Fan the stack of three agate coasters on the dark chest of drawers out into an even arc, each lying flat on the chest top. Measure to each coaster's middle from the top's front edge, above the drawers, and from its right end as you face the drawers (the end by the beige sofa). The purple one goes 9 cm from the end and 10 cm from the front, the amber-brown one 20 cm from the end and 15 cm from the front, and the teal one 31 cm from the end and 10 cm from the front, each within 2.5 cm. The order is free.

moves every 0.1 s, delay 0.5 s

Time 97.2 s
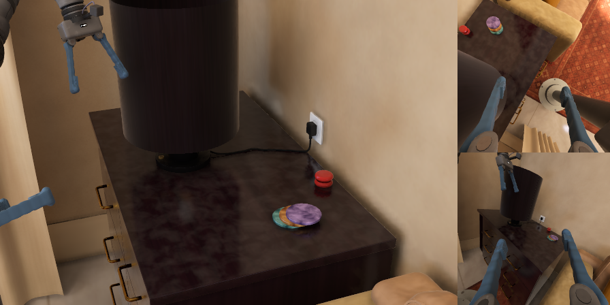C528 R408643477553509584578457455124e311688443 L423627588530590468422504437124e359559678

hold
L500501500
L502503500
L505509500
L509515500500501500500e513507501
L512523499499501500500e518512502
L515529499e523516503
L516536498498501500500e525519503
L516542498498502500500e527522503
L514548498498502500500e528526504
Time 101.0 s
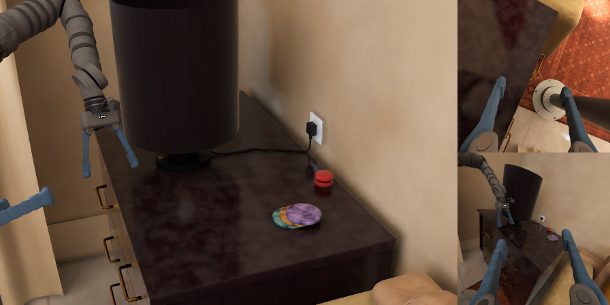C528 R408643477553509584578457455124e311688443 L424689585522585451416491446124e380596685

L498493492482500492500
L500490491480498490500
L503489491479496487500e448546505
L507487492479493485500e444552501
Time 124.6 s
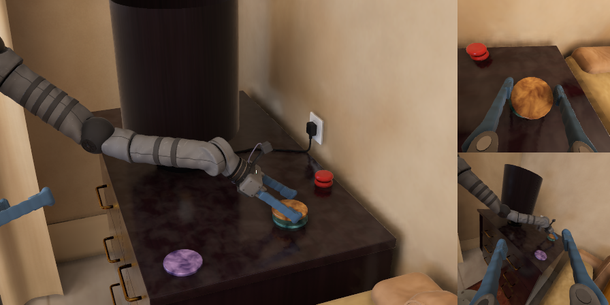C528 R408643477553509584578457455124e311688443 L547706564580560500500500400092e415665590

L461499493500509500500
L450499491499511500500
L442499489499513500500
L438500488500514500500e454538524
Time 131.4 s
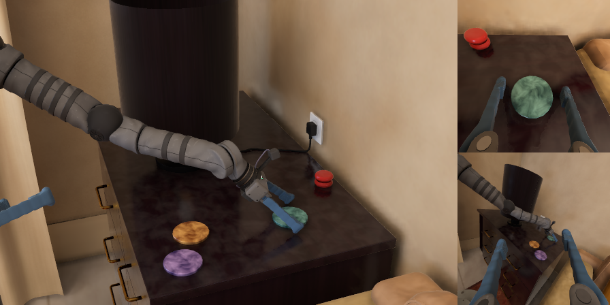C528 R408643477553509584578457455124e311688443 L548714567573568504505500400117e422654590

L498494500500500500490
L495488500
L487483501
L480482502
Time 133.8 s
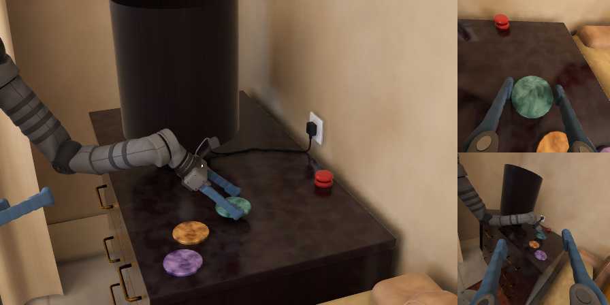C528 R408643477553509584578457455124e311688443 L504707570573568501502500400092e386689605

L442508506500501501500
L450511505500501501500
L462514504
L473516502500501500500e472501512
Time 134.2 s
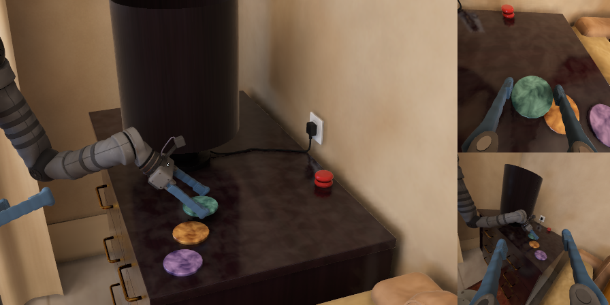C528 R408643477553509584578457455124e311688443 L482707572573568500500500400092e367696609

L485514501500501500500
L493511500
L497506500
hold
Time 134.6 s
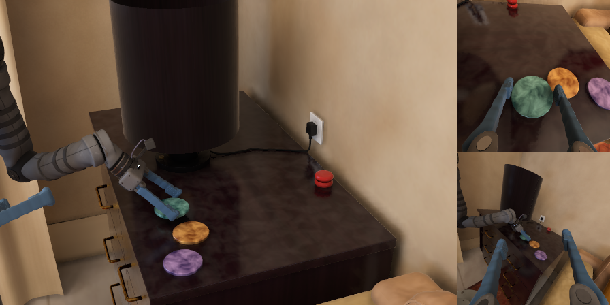C528 R408643477553509584578457455124e311688443 L465710573573568499499500400092e352698614

hold
hold
L501500500500500500517
hold
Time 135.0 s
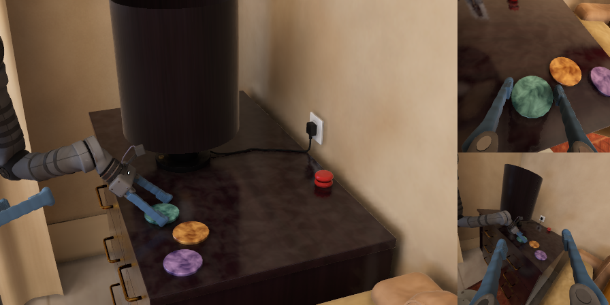C528 R408643477553509584578457455124e311688443 L461714573573568499498500400092e347698616

hold
L500500500
hold
hold
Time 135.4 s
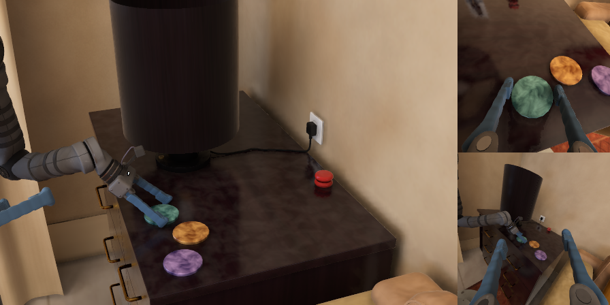C528 R408643477553509584578457455124e311688443 L461714573573568499498500400092e347698616

hold
L500495500
L499489500500500500514
L497478500
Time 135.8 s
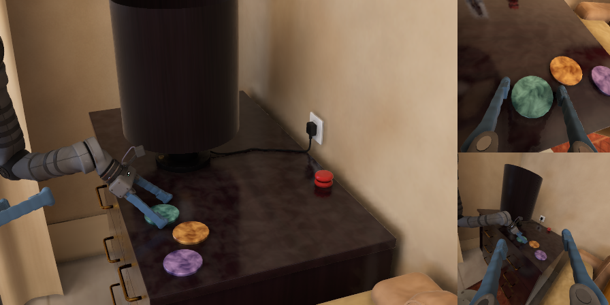C528 R408643477553509584578457455124e311688443 L461714573573568499498500400110e347698616

L493471501
L486463501
L481461501e494503480
L477463501e490502479
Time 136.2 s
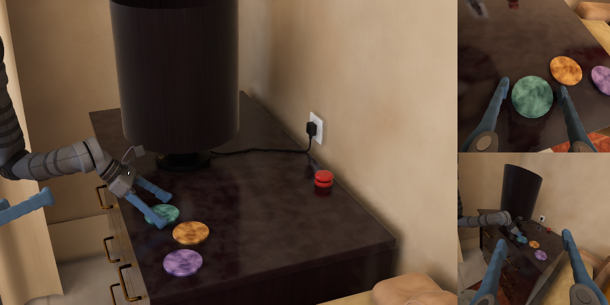C528 R408643477553509584578457455124e311688443 L461713573573568499498500400123e347698616

L476469501
L478476502
L482482501
L489489500
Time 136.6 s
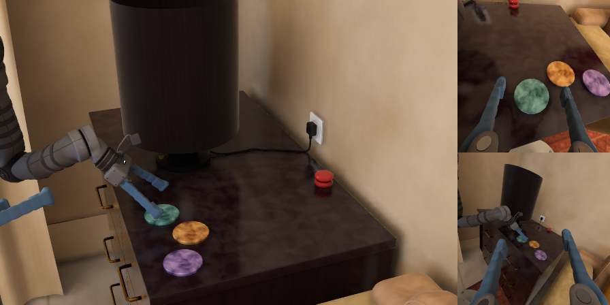C528 R408643477553509584578457455124e311688443 L457702573573568498498500400124e347698612

L494495500
hold
hold
hold
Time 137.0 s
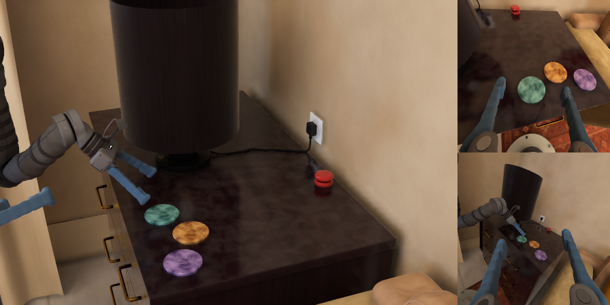C528 R408643477553509584578457455124e311688443 L450693573573568499498500400124e344699607

hold
hold
hold
hold
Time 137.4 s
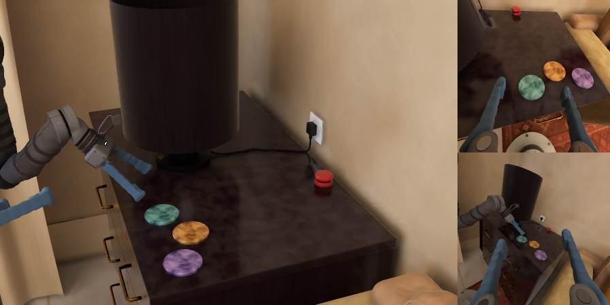C528 R408643477553509584578457455124e311688443 L448692573573568499498500400124e343699606

hold
hold
hold
hold
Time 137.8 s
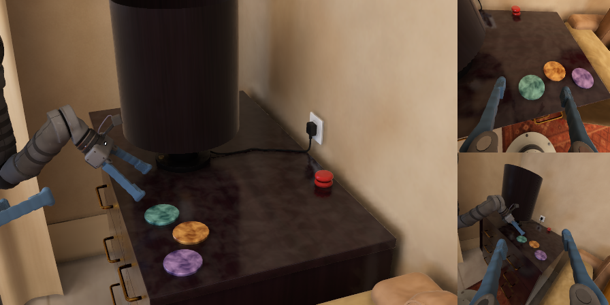C528 R408643477553509584578457455124e311688443 L448692573573568499498500400124e343699606

hold
hold
hold
hold
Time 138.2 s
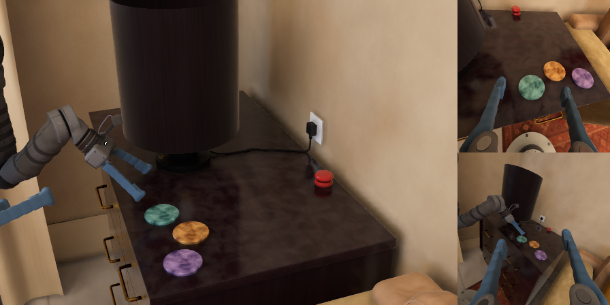C528 R408643477553509584578457455124e311688443 L448692573573568499498500400124e343699606

hold
hold
hold
hold
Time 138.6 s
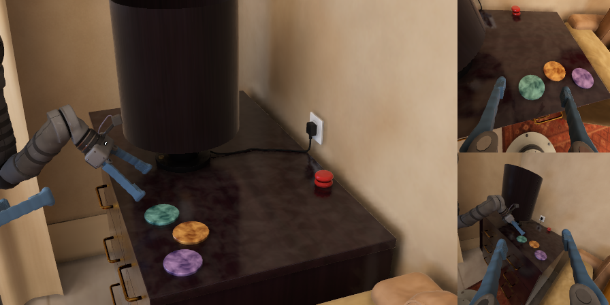C528 R408643477553509584578457455124e311688443 L448692573573568499498500400124e343699606

done
